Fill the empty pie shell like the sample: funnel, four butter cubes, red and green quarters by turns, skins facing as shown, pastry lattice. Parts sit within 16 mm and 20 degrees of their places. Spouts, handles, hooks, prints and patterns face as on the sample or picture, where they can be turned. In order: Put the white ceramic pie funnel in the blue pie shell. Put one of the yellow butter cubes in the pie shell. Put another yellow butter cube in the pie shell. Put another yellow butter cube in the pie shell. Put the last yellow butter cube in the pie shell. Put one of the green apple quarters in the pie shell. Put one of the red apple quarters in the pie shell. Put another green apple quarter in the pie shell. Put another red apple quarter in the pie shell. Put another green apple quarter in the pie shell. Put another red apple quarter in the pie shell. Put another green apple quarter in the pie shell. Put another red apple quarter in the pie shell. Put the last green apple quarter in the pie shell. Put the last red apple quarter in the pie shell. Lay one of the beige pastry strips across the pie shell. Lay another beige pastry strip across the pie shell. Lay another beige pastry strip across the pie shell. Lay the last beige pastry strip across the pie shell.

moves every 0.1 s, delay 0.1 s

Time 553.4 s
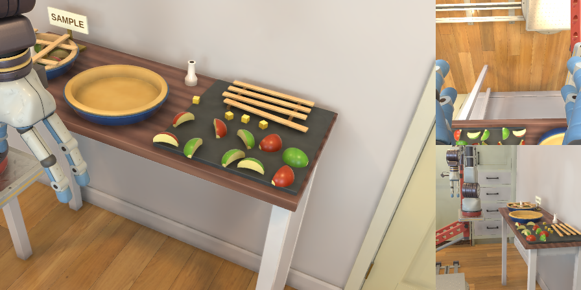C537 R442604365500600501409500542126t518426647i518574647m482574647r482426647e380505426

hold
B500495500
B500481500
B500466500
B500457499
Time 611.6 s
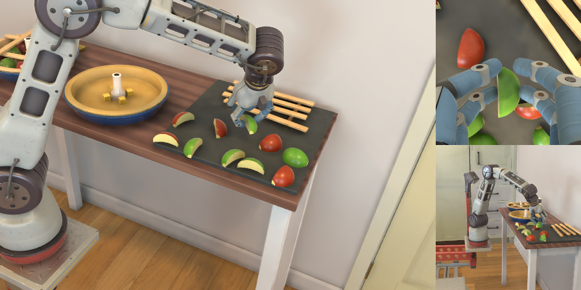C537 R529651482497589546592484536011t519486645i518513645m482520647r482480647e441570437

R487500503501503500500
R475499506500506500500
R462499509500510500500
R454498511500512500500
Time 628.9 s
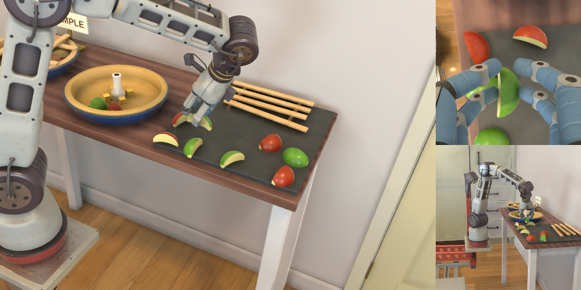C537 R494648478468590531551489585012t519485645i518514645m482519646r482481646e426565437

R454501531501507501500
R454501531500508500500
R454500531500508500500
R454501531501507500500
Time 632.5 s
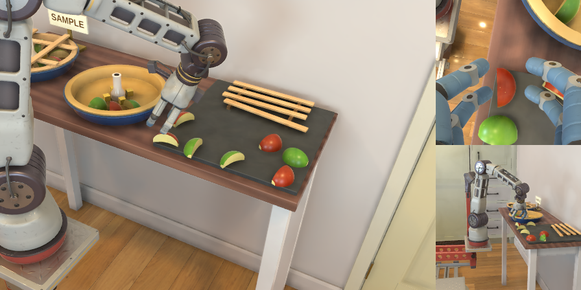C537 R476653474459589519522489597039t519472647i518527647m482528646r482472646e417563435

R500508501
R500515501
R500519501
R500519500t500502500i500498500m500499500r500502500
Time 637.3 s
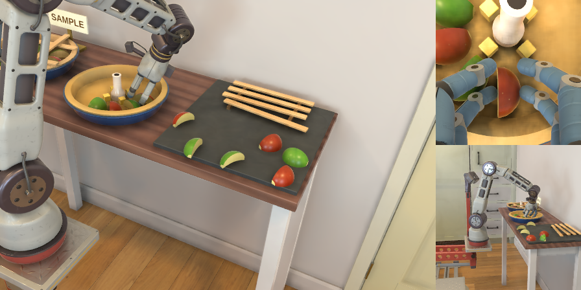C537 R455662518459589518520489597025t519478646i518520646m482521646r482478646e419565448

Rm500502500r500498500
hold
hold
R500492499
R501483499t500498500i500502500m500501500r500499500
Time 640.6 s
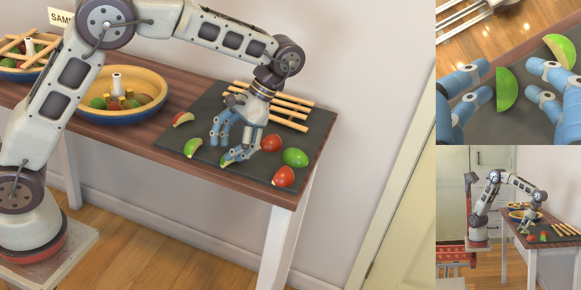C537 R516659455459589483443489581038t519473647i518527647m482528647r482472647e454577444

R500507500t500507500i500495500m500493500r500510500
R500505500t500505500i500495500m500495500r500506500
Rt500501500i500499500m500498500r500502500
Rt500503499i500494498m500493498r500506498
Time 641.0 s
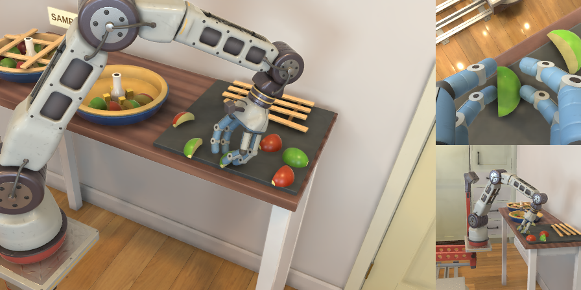C537 R516663455459590483443489581023t519481647i518520647m482521647r482480647e455578444

Ri500494498m500492498r500507498
Rr500507497
Rm500493498
R500500500
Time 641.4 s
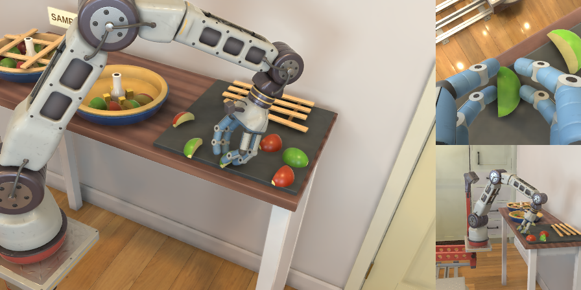C537 R516663455459590483443489581014t519484646i518514645m482520647r482480647e455578444

R500496500
R500491500
R500484500
R500480500
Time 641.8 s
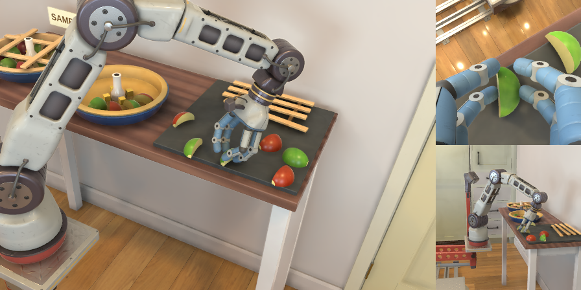C537 R516660455459590483443489581014t519484646i518514645m482520647r482481646e454578444

R500478500
R500479499
R500486499
hold
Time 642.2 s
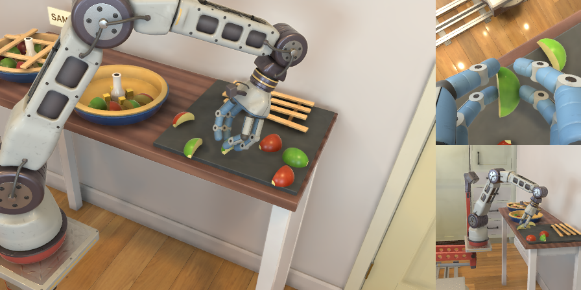C537 R516651455459590483443489581014t519484646i518514645m482520647r482481646e452576443

hold
hold
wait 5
R494500507
R487500515500501500500
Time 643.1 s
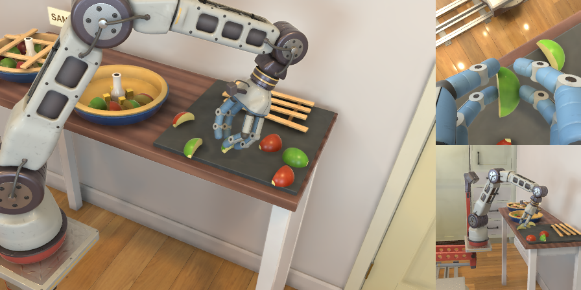C537 R516651455459590483443489581014t519484646i518514645m482520647r482481646e452576443

R478499526500503500500
R470499534500504500500
R465498539500504500500
R464499541501504500500
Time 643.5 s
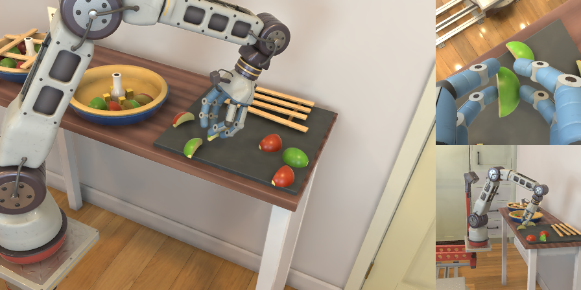C537 R506651467458589484446490584014t519484646i518514645m482520647r482481646e447574446

R464499541501504500500
R464499541500504500500
R464498541500504500500
R463498541501504501500
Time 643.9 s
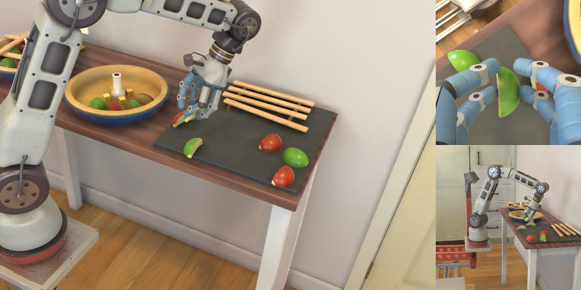C537 R491651485458590486451490587014t519484646i518514645m482520647r482481646e438571450

R463498541501504501500
R464500541501505500500
R464499541501505500500
R464498541501504501500
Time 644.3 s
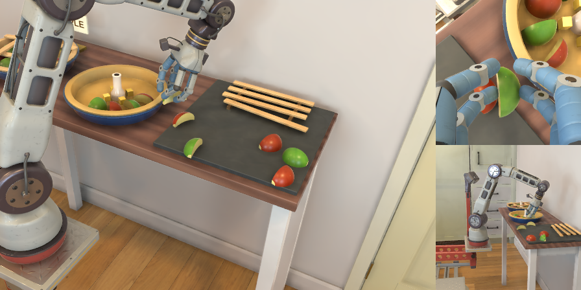C537 R475650504457590489457490590014t519484646i518514645m482520647r482481646e431569454

R464500541500504501500
R465503541500504500500
R468509537501504500500
R473515530501503500500
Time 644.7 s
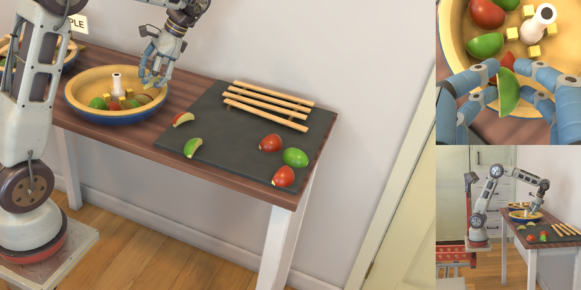C537 R460651522456590491462490592014t519484646i518514645m482520647r482481646e427569459

R484520518
R493523509501501501500
R499520503t500498500i500502500m500496498r500504499
R500515500500501500500t500495500i500507501m500501499r500499500
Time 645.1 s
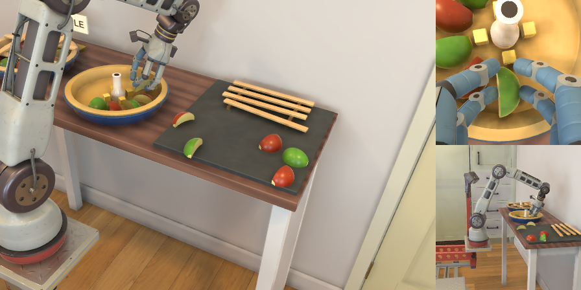C537 R455659529456589493464489593014t519484646i518514645m482520647r482481646e427571464

R500508499t500492501i500510502m500504500r500495501
R500503500i500509502m500504501
Ri500506501m500505501r500496500
Rm500502500
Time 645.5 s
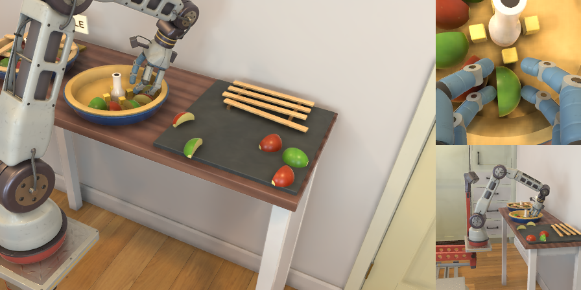C537 R454662529456589493465490593030t519476646i518523647m482523647r482477647e428571465

Rr500499500
hold
R501499500
R500493500
R500486499t500498500i500502500m500502500r500499500
R503479497500499500500t500496500i500503500m500503500r500497500
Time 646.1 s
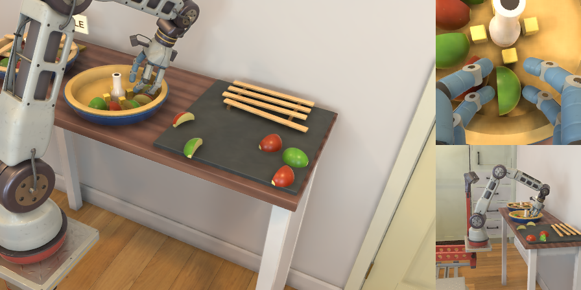C537 R454660529456589493464490593033t519476647i518525647m482525646r482475647e427571464

R507476493500497500500
R515478483500495500500
R524484474500492499500
R530490468500490499500
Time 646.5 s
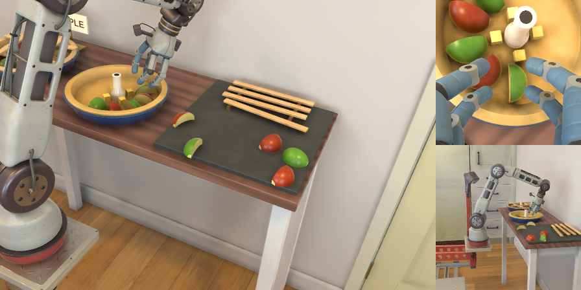C537 R459651523456590491459489591039t519472647i518527647m482527646r482472647e426570461

R533495465500489500500
R534498463500488500500
R534500464499488500500
R532502465499489500500
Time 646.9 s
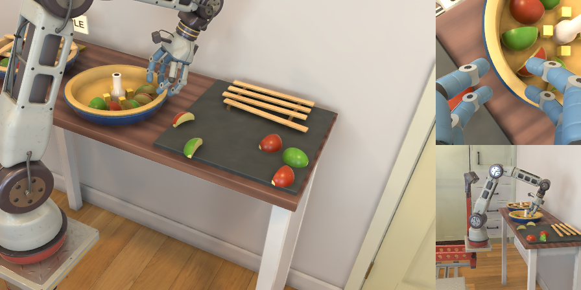C537 R473649508459590485445489583039t519472647i518528647m482527646r482472647e430570457

R529505469499490500500
R521507477499492500500
R512509487
R505506495500498500500
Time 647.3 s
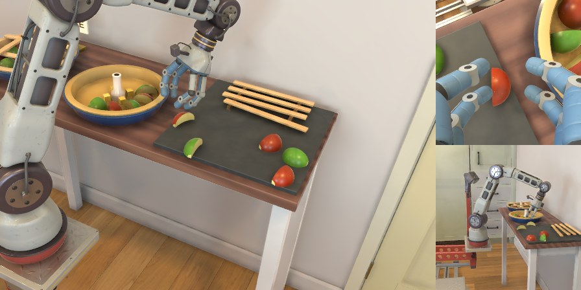C537 R483651495461589479435489575039t519472647i518528647m482527646r482472647e434570455

hold
hold
R500500500
R500501500
R500507500
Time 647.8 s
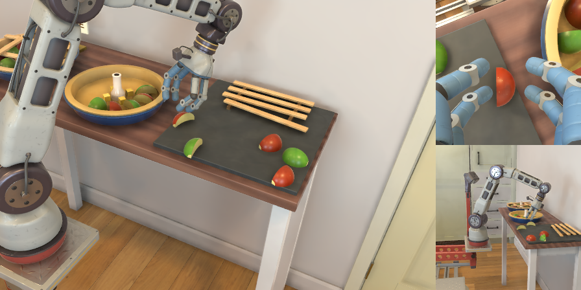C537 R484652495461589479434489574039t519472647i518528647m482527646r482472647e435571455

R501514500
R501519500
R500519500t500502500i500498500m500499500r500502500
R500515500t500505500i500494500m500495500r500506500
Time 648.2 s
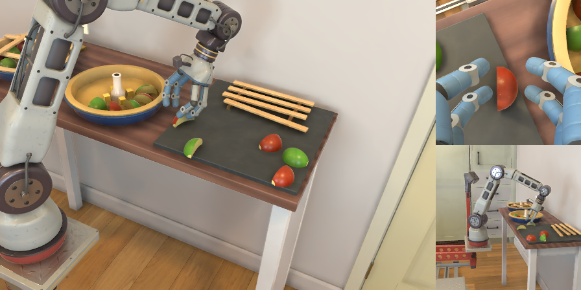C537 R484659495461589479434489574039t519472647i518527647m482527646r482472647e436571456

R500511500t500509500i500491500m500492500r500509500
R500507500t500510500i500495500m500489500r500506500
R500504500t500505500i500494500m500495500r500506500
Rt499500500i500498500m500499500r500502500
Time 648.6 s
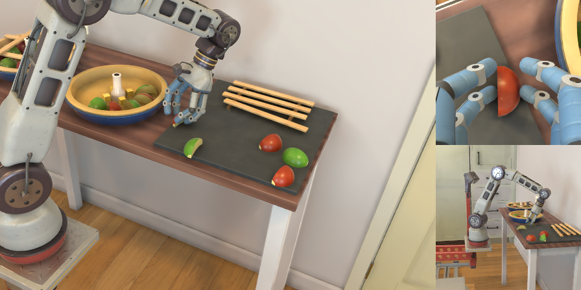C537 R484663495461589479434489574023t519481647i518520647m482520647r482479647e438572457

Rt500502499i500494498m500495498r500507498
Ri500494497m500493497r500508497
Ri500495498m500493498
R500501500t500502499
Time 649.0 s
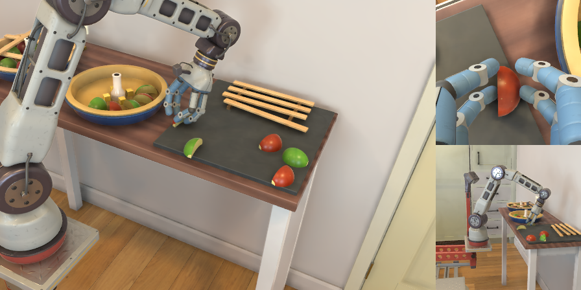C537 R484663495461590479434489574015t519483646i518515645m482520646r482480647e438572457

R500500500
R500496500
R500491500
R500485500
R500479500m500494498
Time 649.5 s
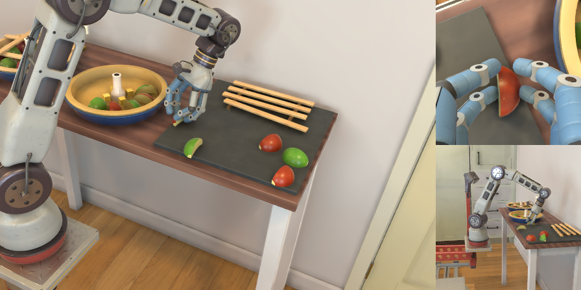C537 R484661495461589479434489574012t519485645i518513645m482520646r482481646e437572457

R500477500
R499479499
R500488499
R500496500
